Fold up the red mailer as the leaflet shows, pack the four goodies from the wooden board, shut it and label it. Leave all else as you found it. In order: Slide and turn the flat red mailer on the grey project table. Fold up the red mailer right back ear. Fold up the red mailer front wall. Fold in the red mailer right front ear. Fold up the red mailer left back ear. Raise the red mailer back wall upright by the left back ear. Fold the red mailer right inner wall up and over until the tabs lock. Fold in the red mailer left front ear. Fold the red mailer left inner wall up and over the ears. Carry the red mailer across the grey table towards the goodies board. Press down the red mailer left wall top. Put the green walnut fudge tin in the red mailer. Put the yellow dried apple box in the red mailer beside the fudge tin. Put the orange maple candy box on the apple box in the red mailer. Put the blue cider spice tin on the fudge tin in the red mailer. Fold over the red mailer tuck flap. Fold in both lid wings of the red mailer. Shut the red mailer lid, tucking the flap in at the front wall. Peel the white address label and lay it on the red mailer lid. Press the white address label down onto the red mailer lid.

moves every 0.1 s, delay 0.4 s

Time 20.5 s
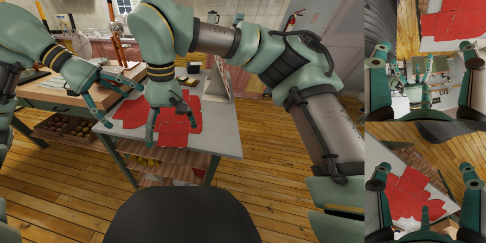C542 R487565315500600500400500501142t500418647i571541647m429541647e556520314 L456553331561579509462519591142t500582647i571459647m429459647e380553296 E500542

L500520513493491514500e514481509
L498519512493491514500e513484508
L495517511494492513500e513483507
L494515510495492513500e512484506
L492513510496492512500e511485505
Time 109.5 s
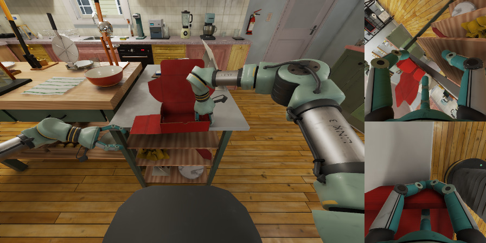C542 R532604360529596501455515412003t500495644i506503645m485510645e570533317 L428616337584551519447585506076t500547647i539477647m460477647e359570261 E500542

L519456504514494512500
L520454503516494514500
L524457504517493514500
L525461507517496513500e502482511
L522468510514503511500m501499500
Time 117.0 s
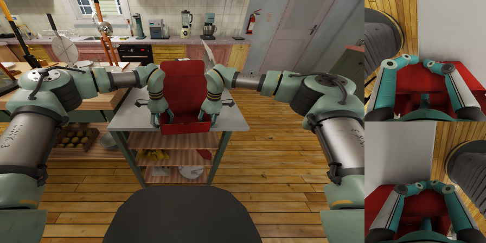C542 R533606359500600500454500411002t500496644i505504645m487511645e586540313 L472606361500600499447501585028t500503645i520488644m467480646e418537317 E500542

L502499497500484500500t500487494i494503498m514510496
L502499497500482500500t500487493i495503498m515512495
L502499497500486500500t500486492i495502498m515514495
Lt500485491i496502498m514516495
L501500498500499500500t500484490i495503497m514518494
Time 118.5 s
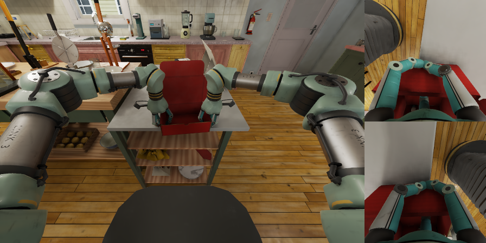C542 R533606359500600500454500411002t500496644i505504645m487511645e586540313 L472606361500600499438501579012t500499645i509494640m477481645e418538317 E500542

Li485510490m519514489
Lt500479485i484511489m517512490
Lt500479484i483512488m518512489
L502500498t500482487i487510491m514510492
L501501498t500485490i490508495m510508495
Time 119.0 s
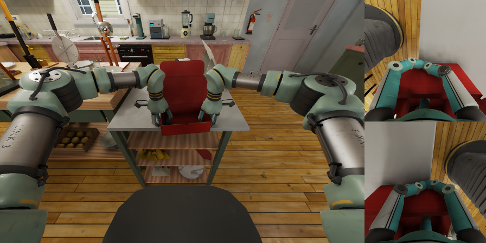C542 R533606359500600500454500411002t500496644i505503645m487511645e586540313 L472606361500600499442501582007t500497644i509493640m483488642e419538317 E500542

L500501498t500487492i493506497m507506497
L499502498t500488493i494505497m505505497
Lt500489494i495505498m505504498
Lt500490494i496504498m504504498
Lt500491494
Li496504498m504503498
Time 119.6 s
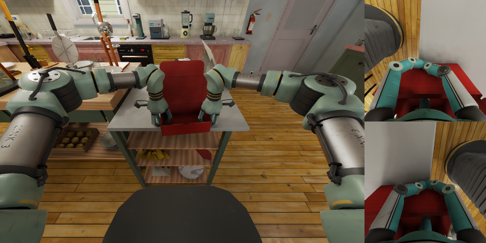C542 R533606359500600500454500411002t500496644i505503645m487511645e586540313 L472606361500600499442501582008t500497645i509493641m482488643e418538317 E500542

Lt500492495m503503499
Li497504499
hold
hold
hold
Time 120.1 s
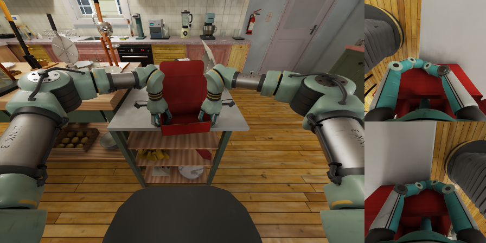C542 R533606359500600500454500411002t500496644i505503645m487511645e586540313 L471606361500600499442501582009t500497645i510493642m481488643e418538317 E500542

hold
L499500499500501500500
L498500499t500486490i489508493m512508494
L498499499500501503500t500478482i479514484m522514486
L499499499499500507500t500477481i478514483m523514485
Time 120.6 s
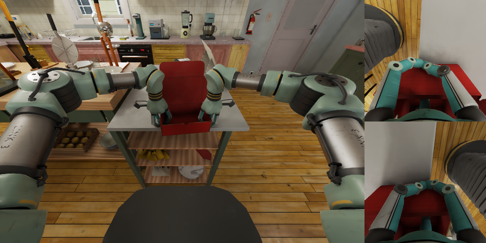C542 R533606359500600500454500411002t500496644i505503645m487511645e586540313 L471606361500600499442501582009t500497645i510493642m481488643e417538317 E500542

L500499499499500513500t500478482
L502500499498500518500t500480485i482512487m519513489
L503501499498500521500t500478483i479513485m521514487
L502501500498500520500
L501502500499500513500i479513484
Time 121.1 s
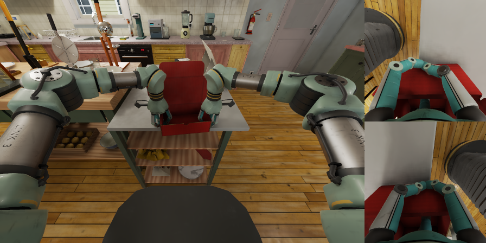C542 R533606359500600500454500411002t500496644i505504645m487511645e586540313 L471606361493600498443498582008t500495644i509493641m482488642e422536317 E500542

Lt500477482
hold
L499503498500501503500
hold
R499499498 L500502498500501502500
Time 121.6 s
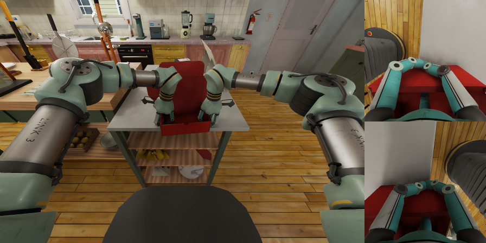C542 R533606359500600500454500411002t500496644i505504645m487511645e586540313 L471606362472596496445487582008t500496644i509494641m482488641e436533319 E500542

R499495497 L499501498500501497500
R498490494500500500500 L499499498501501490500
R496483490 L499498497502501485500
R494477485500501500500 L499495497502500482500
R493476479 L499490495502500483500
R491477474500501501500 L499485492502501486500
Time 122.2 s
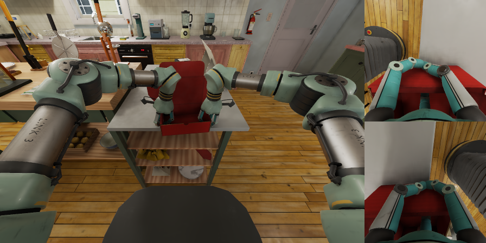C542 R532605358500600500454500411002t500496644i505504645m487511646e586539313 L471606361477597496444490582008t500496644i509494641m483488641e432533318 E500542

R489480469500501501500 L498478487
R487481464500502501500m531479474 L497474481501502496500
R486482461500502501500 L495472473500502498500
R486482460500502501500 L494473465500503498500
R485482460500502501500t500523484 L492474460500503499500
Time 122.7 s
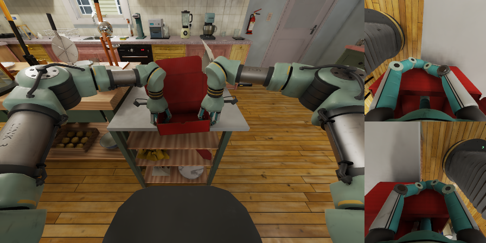C542 R531596350501600500452500412003t500496644i505503645m486510646e589533310 L470603359499600499443500582007t500497645i509494641m483488642e417535315 E500542

R485482461500502501500 L490475456500504499500
R485482461500502501500 L489475455499504499500
R486482461500502500500 L489475455499504499500
R486483462500502500500 L489476456499504499500m521515486
R487484465500502501500 L489477458500503500500
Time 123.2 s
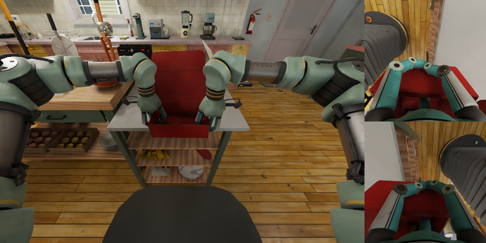C542 R525589333500600500448500414002t500495644i505503645m486508646e591529308 L466592345499600499447500585007t500497645i509494641m483488642e406528309 E500542

R489487471500502501500 L491480464500503500500
R492490478m531481474 L494485472e488490487
R495494487 L497490483
R497496494
hold
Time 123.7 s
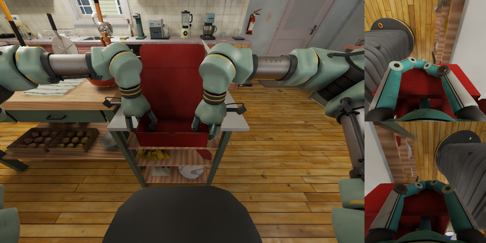C542 R520582318500600500445501416002t500495644i505503645m487509646e590525308 L460583328499600499451500587007t500496644i509494641m483489643e395522301 E500542

hold
hold
B501498500
B502493499
B505485499
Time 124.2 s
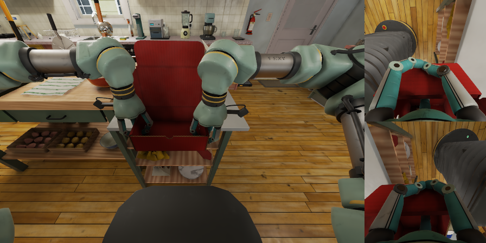C542 R519581315500600500445500417002t500495644i505503645m487509646e589525308 L459581324499600499452501588008t500496644i509494641m482489643e393520299 E500542

B507476498
B510468498
B512461497
B515454496
B516448495
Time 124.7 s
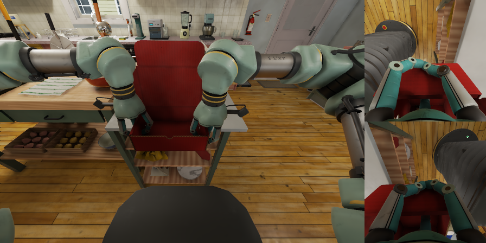C542 R520581315501600500445500417002t500495644i505503645m487509646e591525308 L459581324500600499452501588008t500496644i509494641m482489643e395520299 E500542

B518444495
B519440495
B520436495
B520433495
B521432495
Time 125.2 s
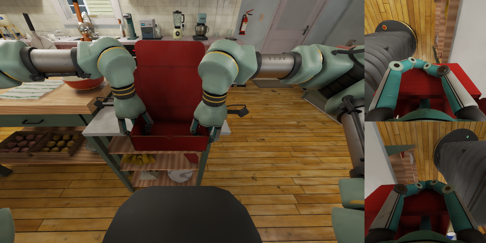C542 R520581315500600500445500417002t500495644i505503645m487509646e589525308 L459581324499600499452501588008t500496644i509494641m482489643e394520299 E500542

B521433494
B521434494
B520435495
B519438495
B518442495
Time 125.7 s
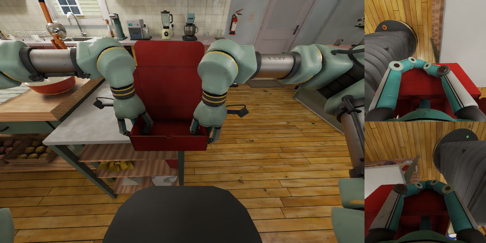C542 R519581315500600500445500417002t500495644i505503645m487509646e588525308 L458581323499600499452501588008t500496644i509494641m482489643e393520299 E500542

B517446495
B515452496
B513459497
B511466498
B509473498
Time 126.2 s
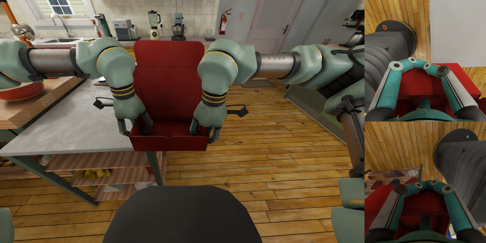C542 R519581315500600500445500417002t500495644i505503645m487509646e588525308 L458581323499600499452501588008t500496644i509494641m482489643e393520299 E500542

B506481498
B503489499
B502495500
B506495501
B512489502
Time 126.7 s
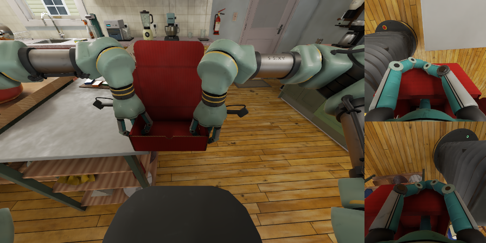C542 R519581315500600500445500417002t500495644i505503645m487509646e588524307 L458581323499600498452501588008t500496644i509494641m482489643e392520298 E500542

B520481503
B527474503
B533468504
B539464505
B543460506
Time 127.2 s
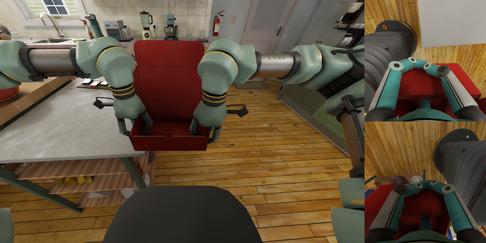C542 R520581315501600500445501416002t500495644i505503645m487509646e591525309 L459581324500600499452501588008t500496644i509494641m482489643e395520300 E500542

B546457506
B549454507
B550453507
B550453507
B549454506
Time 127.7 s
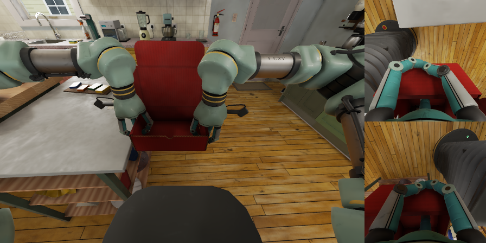C542 R519581315500600500445500417002t500495644i505503645m487509646e589525308 L459581324499600499452501588008t500496644i509494641m482489643e394520299 E500542

B548456506
B544459506
B540463505
B535467504
B529473504
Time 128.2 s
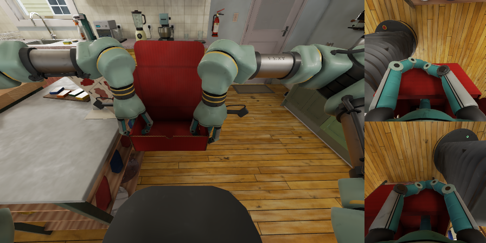C542 R519581315500600500445500417002t500495644i505503645m487509646e588525308 L458581323499600498452501588008t500496644i509494641m482489643e393520299 E500542

B522479503
B515486502
B507493501
B502498501
B502500500
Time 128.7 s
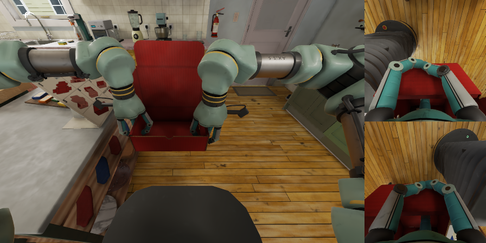C542 R519581314500600500445500417002t500495644i505503645m487509646e588524307 L458581323499600498452501588008t500496644i509494641m482489643e392520298 E500542

B506499501
R500500502 B509498502
B512497503
B515497503
B518496504
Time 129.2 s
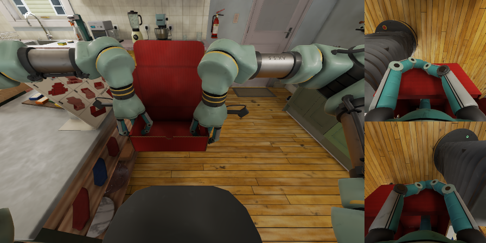C542 R519580315500600500445501417002t500495644i505503645m487509646e589525309 L459580324500600499452501588008t500496644i509494641m482489643e394520300 E500542

B520496504
B523495505
B525495506
B528494506
B531494506
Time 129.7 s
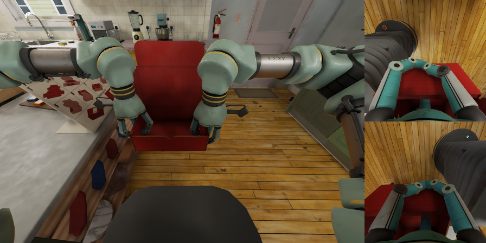C542 R519581315500600500445500417002t500495644i505503645m487509646e589525308 L459581324499600499452501588008t500496644i509494641m482489643e394520299 E500542

B533493507
B535493508
B538492509
B541491509
B543491509
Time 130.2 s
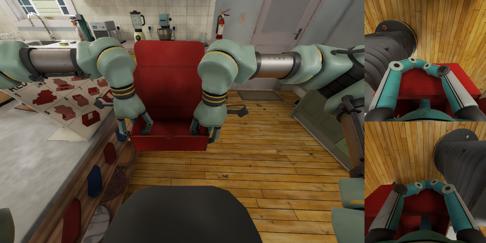C542 R519581315500600500445500417002t500495644i505503645m487509646e589525308 L459581324499600499452501588008t500496644i509494641m482489643e393520299 E500542

B544491509
B546491510
B548490511
B550489511
B552489511
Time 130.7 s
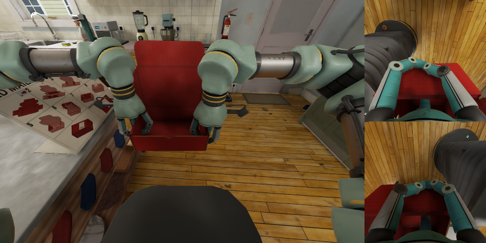C542 R519581315500600500445500417002t500495644i505503645m487509646e589525308 L459581324499600499452501588008t500496644i509494641m482489643e393520299 E500542

B553489511
B554489512
B555489512
B557489513
B558488513
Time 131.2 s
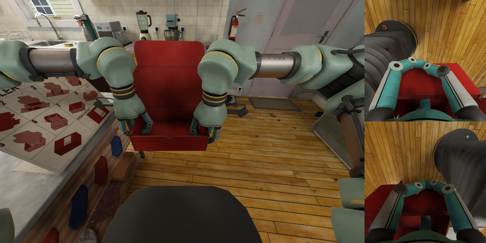C542 R519581315500600500445500417002t500495644i505503645m487509646e589525308 L459581324499600499452501588008t500496644i509494641m482489643e393520299 E500542

B559488513
B559488512
B560488513
B560487513
B560487513
